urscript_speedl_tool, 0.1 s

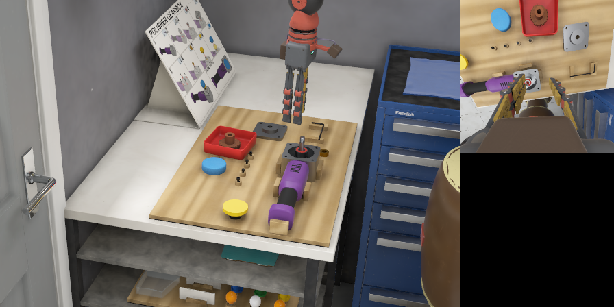R 180 783 1673, -1 100 0, 37 1 93, 56. Base. Camera 943, 1 48 88, 100 -2 0

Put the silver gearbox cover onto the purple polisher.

speedl(in_tool([0.151, 0.185, 0.052, 0.00, 0.00, 0.00]), a=5)
rq_move(147)
set_base([0.000, 0.000, 0.00])
